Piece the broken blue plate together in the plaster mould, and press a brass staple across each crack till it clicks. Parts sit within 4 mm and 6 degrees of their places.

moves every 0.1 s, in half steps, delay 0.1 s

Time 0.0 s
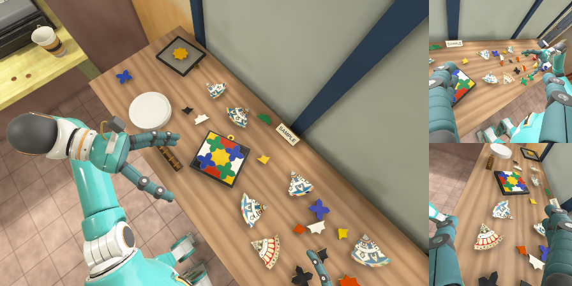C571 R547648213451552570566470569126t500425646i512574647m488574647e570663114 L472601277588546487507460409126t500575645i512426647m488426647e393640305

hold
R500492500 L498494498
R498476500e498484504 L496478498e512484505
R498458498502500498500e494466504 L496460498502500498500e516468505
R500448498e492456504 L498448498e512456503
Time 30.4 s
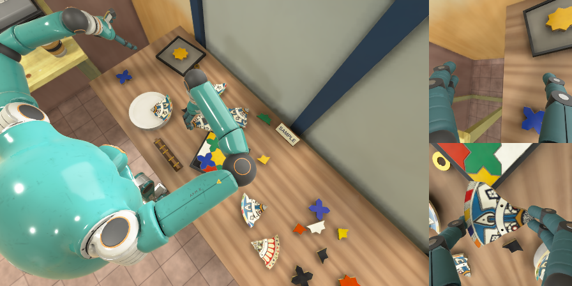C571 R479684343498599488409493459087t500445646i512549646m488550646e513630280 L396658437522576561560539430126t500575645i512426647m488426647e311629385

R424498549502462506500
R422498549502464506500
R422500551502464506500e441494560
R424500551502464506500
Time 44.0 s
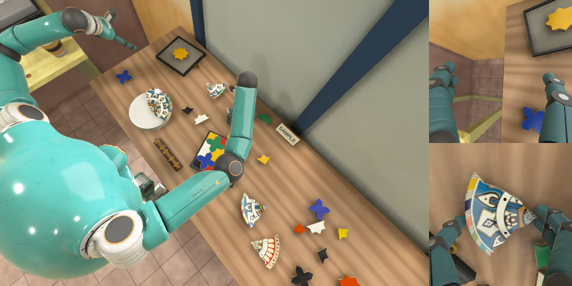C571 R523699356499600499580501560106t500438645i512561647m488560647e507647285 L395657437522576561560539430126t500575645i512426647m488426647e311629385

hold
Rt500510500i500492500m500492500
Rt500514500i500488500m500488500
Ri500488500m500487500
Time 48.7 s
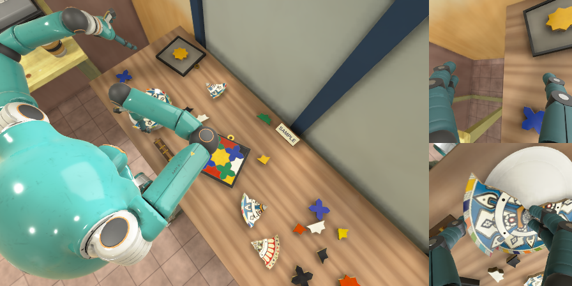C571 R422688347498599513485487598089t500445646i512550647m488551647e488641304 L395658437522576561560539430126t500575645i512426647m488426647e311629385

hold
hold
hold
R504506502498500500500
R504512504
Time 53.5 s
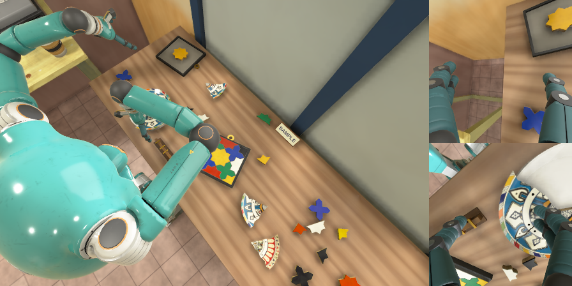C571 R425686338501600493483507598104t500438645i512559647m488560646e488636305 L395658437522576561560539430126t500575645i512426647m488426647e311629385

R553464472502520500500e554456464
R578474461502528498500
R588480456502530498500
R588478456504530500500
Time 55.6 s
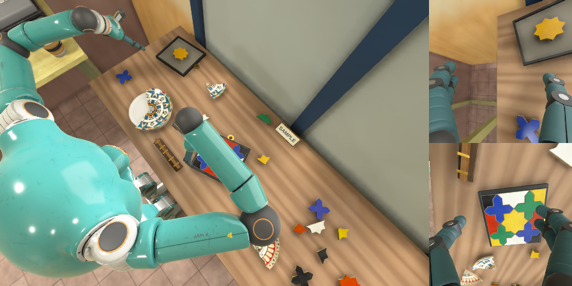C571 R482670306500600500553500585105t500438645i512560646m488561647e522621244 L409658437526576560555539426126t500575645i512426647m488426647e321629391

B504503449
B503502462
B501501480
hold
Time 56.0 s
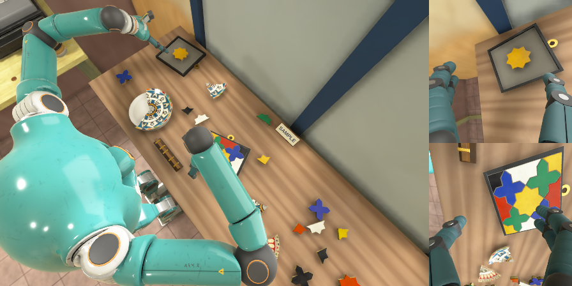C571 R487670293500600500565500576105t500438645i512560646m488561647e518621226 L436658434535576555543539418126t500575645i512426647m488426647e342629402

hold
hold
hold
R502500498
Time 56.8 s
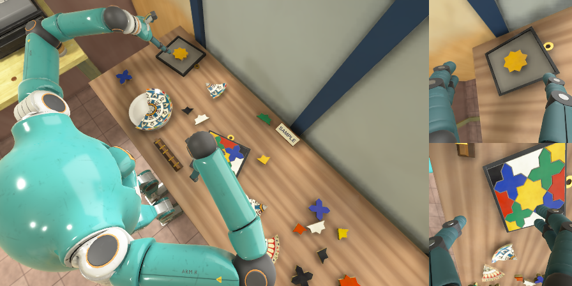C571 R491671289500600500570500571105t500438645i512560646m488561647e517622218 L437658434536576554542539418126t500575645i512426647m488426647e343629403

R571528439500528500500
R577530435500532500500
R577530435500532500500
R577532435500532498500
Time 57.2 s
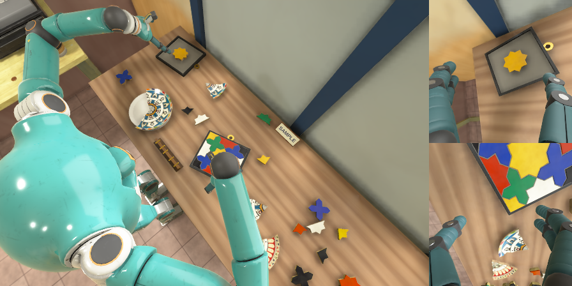C571 R505677278499600500583501556105t500438645i512560646m488561647e513621204 L437658434536576554542539418126t500575645i512426647m488426647e343629403

R579532433500532498500
R577530433500532500500
R573528439500530500500
R564526445500526498500
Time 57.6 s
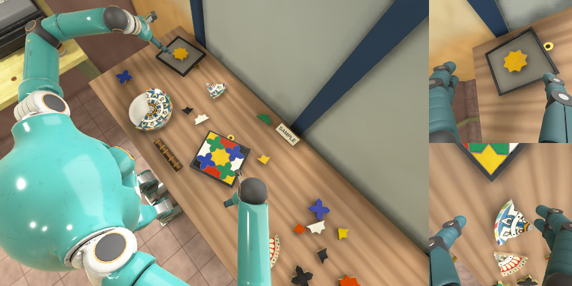C571 R522684263499600500594501534105t500438645i512560646m488561647e507619190 L437658434536576554542539418126t500575645i512426647m488426647e343629403

R546520460500520498500
R527512477500512500500
R512504491500506500500
R504500496
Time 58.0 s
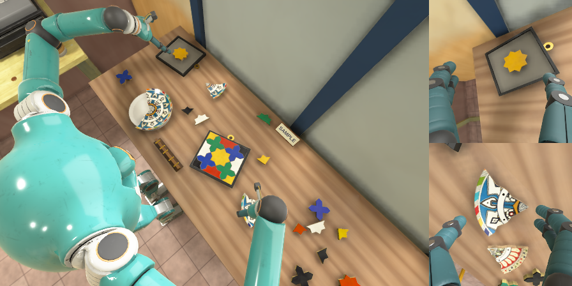C571 R533688254499600500598501520105t500438645i512560646m488561647e505618185 L437658434536576554542539418126t500575645i512426647m488426647e343629403

hold
hold
R498508504
R496518506500498502500e506504508
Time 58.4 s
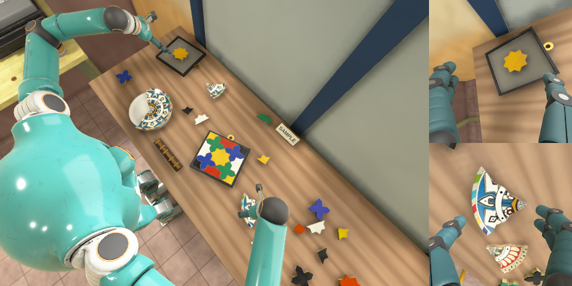C571 R533688253500600500598500519105t500438645i512560646m488561647e504618185 L437658434536576554542539418126t500575645i512426647m488426647e343629403

R496528504e506508508
R498532504500500502500e506510508
R498534502e504514504
R500530500e504516504
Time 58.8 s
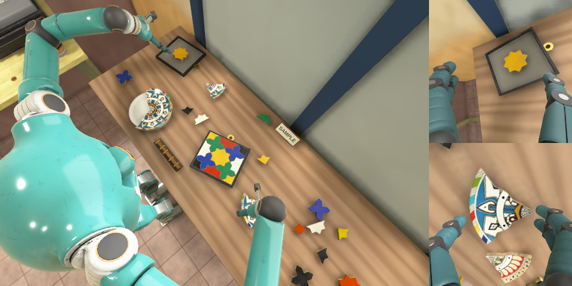C571 R532695254498600500598502519105t500438645i512560646m488561647e505620186 L437657434536576555542539418126t500575645i512426647m488426647e343629403

R500522500e502510502
R500512500
R500506500
hold
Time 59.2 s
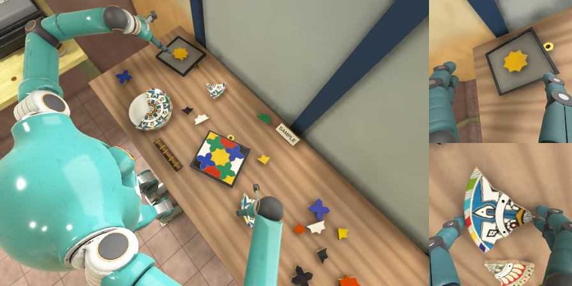C571 R532699254499600500598501519105t500438645i512560646m488561647e506622187 L437657434536576554542539418126t500575645i512426647m488426647e343629403

hold
hold
Rt500512500i500491500m500492500
Rt500515500i500487500m500488500
Ri500487500m500488500
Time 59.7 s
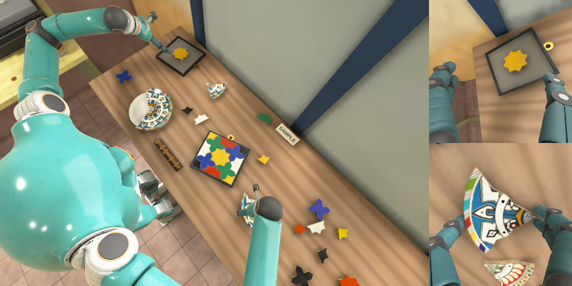C571 R533699254499600500598501519092t500447645i512555646m488557646e506622187 L437658434536576554542539418126t500575645i512426647m488426647e343629403

Rt500494500i500494500m500487500
Rt500494501i500498501m500498501
Rt500500501i500497501m500498501
Rt500506501i500494501m500495501
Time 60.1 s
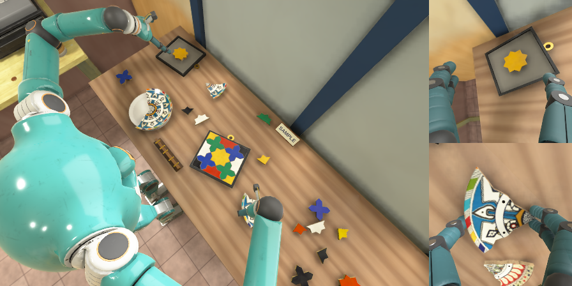C571 R533699254499600500598501519091t500444646i512551646m488552646e506622187 L437658434536576554542539418126t500575645i512426647m488426647e343629403

Rt500506500i500493500
Rm500494500
Ri500493500
Rt500504500
R498502500498500510500t500505500m500494500
R500498500495500520500
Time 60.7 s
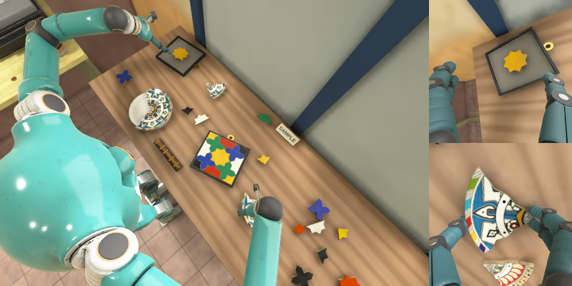C571 R533699254500600500598500519087t500446646i512550646m488551646e506622187 L437658434536576554542539418126t500575645i512426647m488426647e343629403

R502494500495500528500
R504490500495498532500
R500476500
R494454500500500500500
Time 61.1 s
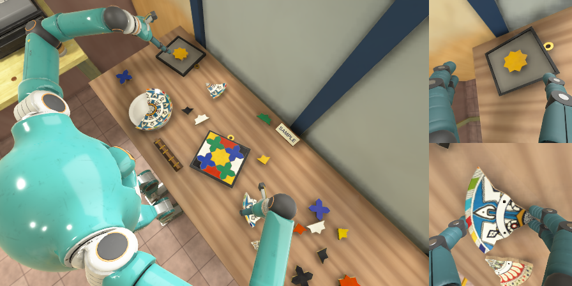C571 R533697254483598497597517519087t500447646i512550646m488551646e509624191 L437658434536576554542539418126t500575645i512426647m488426647e343629403

R480442511501504486500
R458450534501506484500
R442468554501510488500
R431486565498512494500
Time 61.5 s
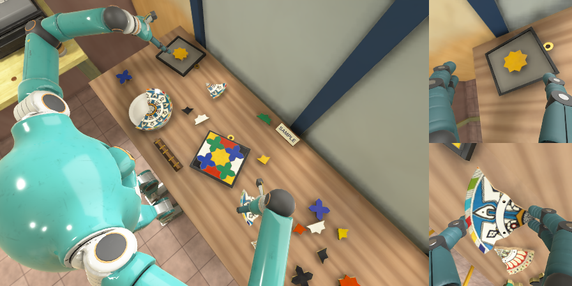C571 R529686258489599497598511517086t500446645i512549646m488550646e508620190 L437657433536576554542539418126t500575645i512426647m488426647e343629403

R425496571498514498500e524514549
R423498573498514498500e526514557
R425498573498514496500
R425500571498514498500
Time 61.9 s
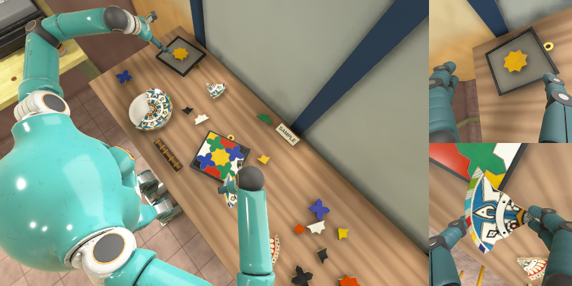C571 R513684273493600497599507507086t500446645i512549646m488550646e512623200 L437658434536576554542539418126t500575645i512426647m488426647e343629403

R425500573498514498500
R423500573498514498500
R423498571498514498500
R425498571500514496500
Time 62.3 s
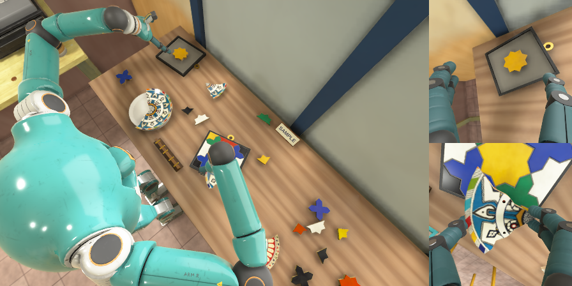C571 R496684289495600496600505496086t500446645i512549646m488550646e517628219 L437658434536576554542539418126t500575645i512426647m488426647e343629403

R425498573500516496500
R425500573498516496500e489504610
R425500573498514498500
R425498571500514498500
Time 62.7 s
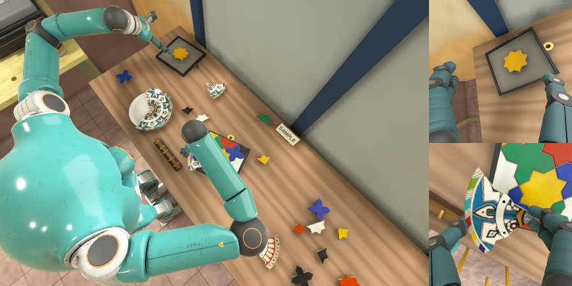C571 R479684305498600495599501485086t500446645i512549646m488550646e516631243 L437658434536576555542539418126t500575645i512426647m488426647e343629403

R425498571500514496500
R425498571500514496500
R425498571500514496500
R425498573500514496500
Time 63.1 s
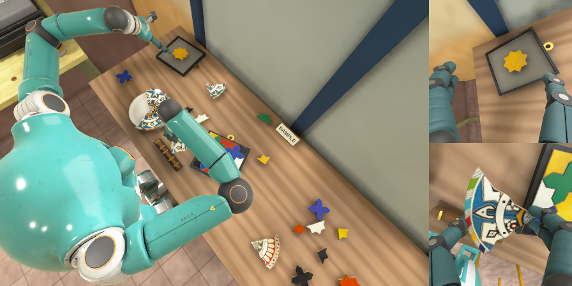C571 R462684321500600494597498474086t500446645i512549646m488550646e508631266 L437658434536576554542539418126t500575645i512426647m488426647e343629403

R425498573500514496500
R425500571500514496500
R423498571500514496500
R423498573500512496500e419484573
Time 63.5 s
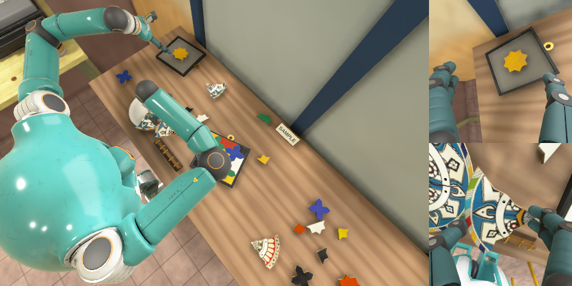C571 R445684337503600493593494464086t500446645i512549646m488550646e494631286 L437658434535576554542539418126t500575645i512426647m488426647e343629403

R425498573502512496500
R425498571502514496500
R425498571502514496500
R425498573500514496500
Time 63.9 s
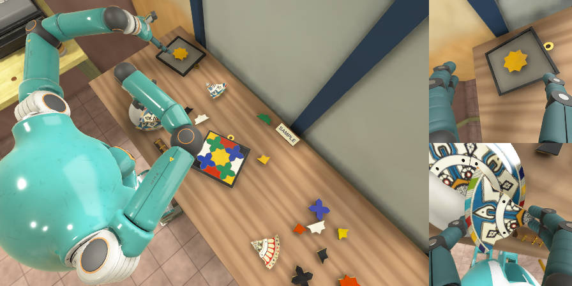C571 R428683353506600492589491455086t500446645i512549646m488550646e474628301 L437658434536576554542539418126t500575645i512426647m488426647e343629403

R429498569500514496500
R433500563502512496500
R450504550502508498500
R473514527502504500500e438492507
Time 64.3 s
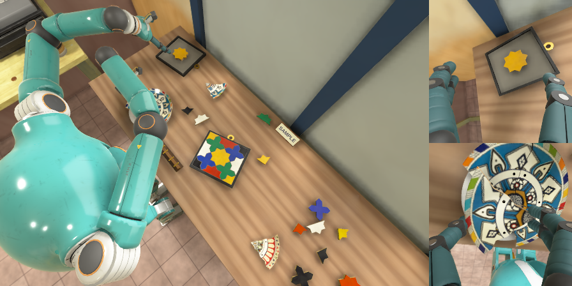C571 R412683368508599491583488446086t500446645i512549646m488550646e447626310 L437658434536576554542539418126t500575645i512426647m488426647e343629403

R491516512e476494503
R500508504
R500502502502500500500
R500500500
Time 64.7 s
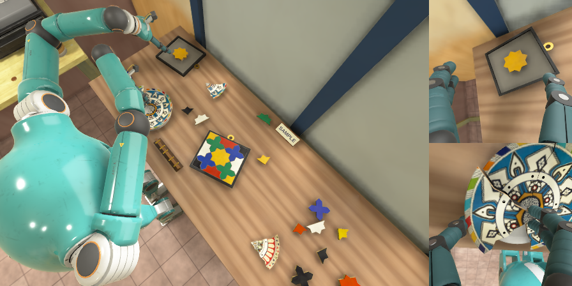C571 R409686372508599491582488444086t500446645i512549646m488550646e438625310 L437658434536576554542539418126t500575645i512426647m488426647e343629403

hold
hold
R498508500502500498500
R496516498502500496500
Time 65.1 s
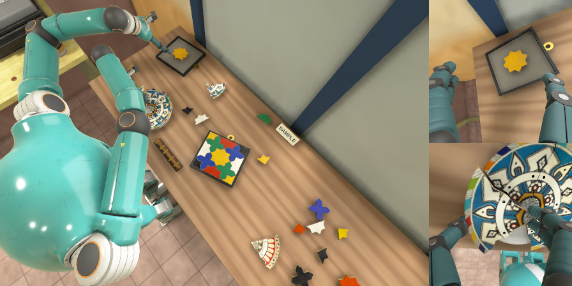C571 R409686372509599492582488444086t500446645i512549646m488550646e439625310 L437658434536576554542539418126t500575645i512426647m488426647e343629403

R496520498502500496500
R496520498502500496500
R498518498
R502514498
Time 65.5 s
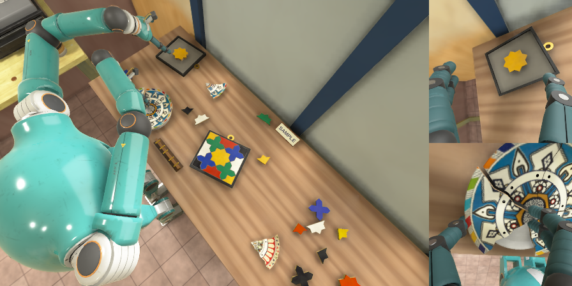C571 R408690371512599494582487444086t500446645i512549646m488550646e439627310 L437658434536576554542539418126t500575645i512426647m488426647e343629403

R504510498
R506506498
hold
hold
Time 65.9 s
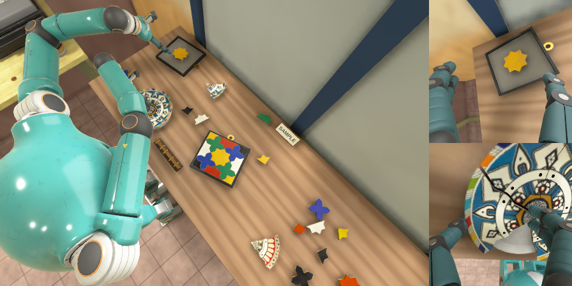C571 R408693371512599494582487444086t500446645i512549646m488550646e440628310 L437658434536576554542539418126t500575645i512426647m488426647e343629403

hold
Rt500495499i500505500m500500501
Rm500500501
Rt500495499m500499500
R500500500i500505500m500500499
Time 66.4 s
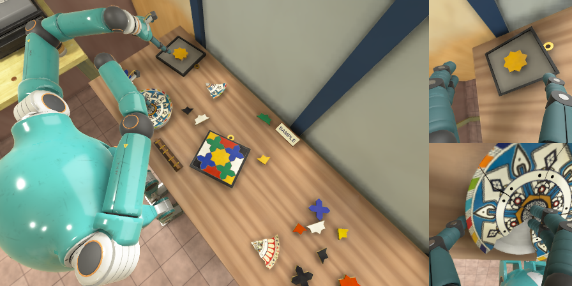C571 R409693371512599494582487444093t500442645i512553647m488550647e440628310 L437658434536576554542539418126t500575645i512426647m488426647e343629403

Rt500500501
hold
Ri500502500
Rt500499500
Rt500499500
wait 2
R502492500e504488500
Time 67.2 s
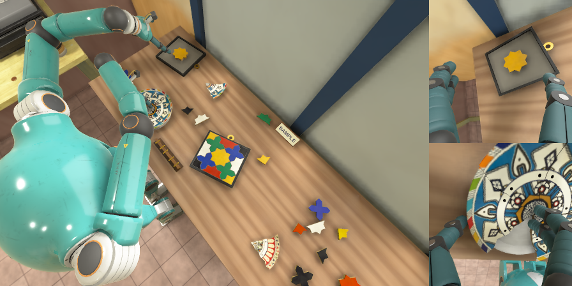C571 R409693371512599494582487444096t500441645i512557647m488551646e440628310 L437658434536576554542539418126t500575645i512426647m488426647e343629403

R500484500502500502500
R492482506504500506500
R481486513507500512500
R471494519511500518500
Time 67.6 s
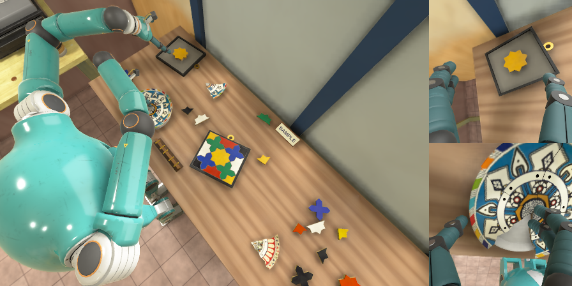C571 R407690372508600496582491444096t500440645i512557647m488551646e442626310 L437658434536576554542539418126t500575645i512426647m488426647e343629403

R467500523511500522500
R475504517509500516500
R486510509506500510500
R494510506
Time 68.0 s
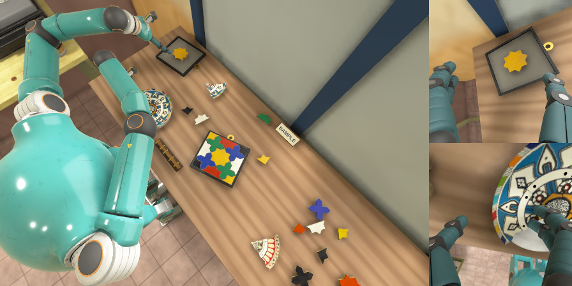C571 R402690376496600503582505443096t500440645i512557647m488551646e443628310 L437658434536576554542539418126t500575645i512426647m488426647e343629403

R498508502
R498508502500502500500
R498508506
hold
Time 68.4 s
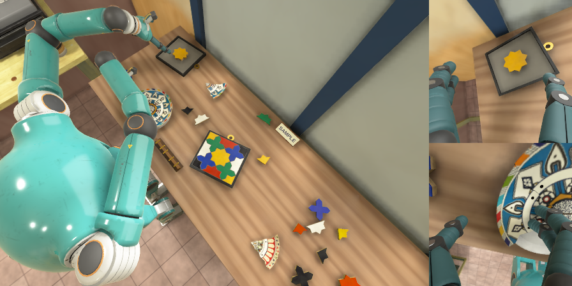C571 R401691376495600504582506443097t500440645i512559646m488551646e442629310 L437658433536576554542539418126t500575645i512426647m488426647e343629403

R498504502502502502500
R500500502
R500496502
R500494500i500499500
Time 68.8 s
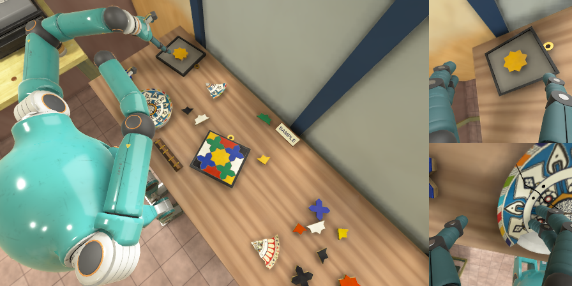C571 R400691377495600504581507442097t500440645i512559646m488551646e441629310 L437658434536576554542539418126t500575645i512426647m488426647e343629403

hold
Rt500501500
hold
R500498500 L502502500t500496500i500504500m500504500
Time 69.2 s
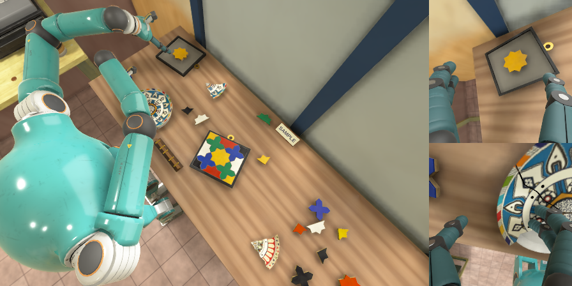C571 R400690377494600504581507442097t500441645i512558646m488551646e442628310 L437658434536576554542539418126t500575645i512426647m488426647e343629403

R500488502 L510506492496498500500t500488500i500512500m500512500
R502474500 L523512483490494502500t500488500i500512500m500512500
R514464491502496498500 L543522470482490503500t500498501i500501501m500501501
R533460479506494494500 L562534457476486503500t500490502i500507502m500507502
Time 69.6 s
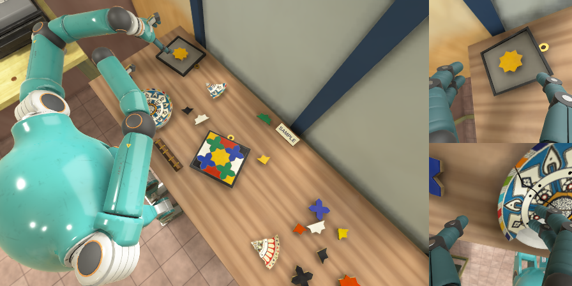C571 R401685376495600505582507443096t500441645i512558646m488551646e444626310 L442660430533580550545533417111t500564646i512437647m488437647e351634405

R560468463508490490500e593474484 L576540447472482505500t500500499i500502499m500502499
R580480447511486488500e615476471 L580542443472480507500i500501499m500501499
R589484440513484487500 L583542439472480507500t500502499
R589484440513484487500 L583544439470480509500t500491501i500506501m500506501e609516485
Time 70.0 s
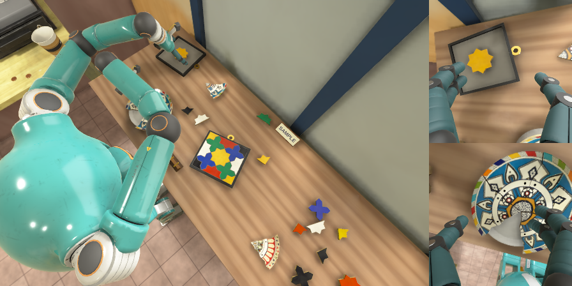C571 R415680368501599513586505450096t500441645i512558646m488551646e461622307 L457669419524590537554519418108t500563646i512438647m488438647e370642405

R589484440511484486500 L581544441472478509500t500499500i500501500m500501500e603496480
R589486442511484484500 L580542443474478509500t500494501i500505501m500505501e597494474
R587486442511486484500 L580542443474478511500t500504499i500498499m500498499
R587486442509486484500 L580546443474478511500
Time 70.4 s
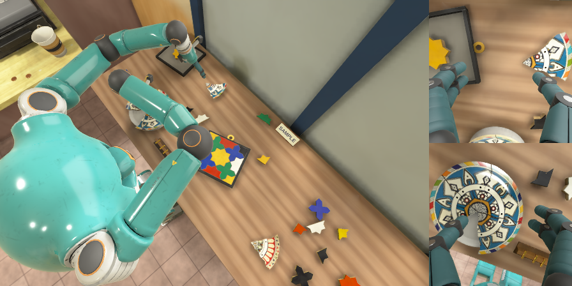C571 R435676355510597523592500461096t500441645i512558646m488551646e484618295 L475678406512597520567507426100t500558647i512441648m488441648e394643401

R589484442509486482500 L576542447476478511500
R589484442511486482500e565476421 L566538453480480511500
R589484442509486482500 L548528464486486509500
R587484442507486482500 L531518477490492506500
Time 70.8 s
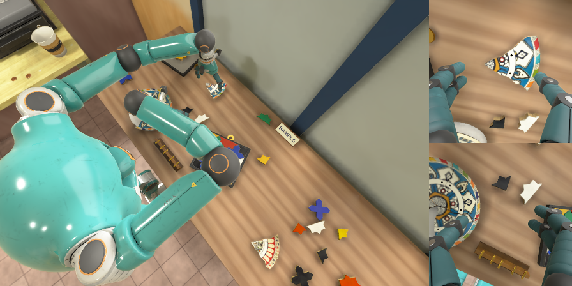C571 R456672343519592533595490471096t500441645i512558646m488551646e500614279 L491687394501600503577501436105t500562646i512439647m488439647e415645389

R585486442507486482500
R585486440505486482500 L502502500500498500500
R585486436503486482500e535478393
R583486433501488482500 L500500500
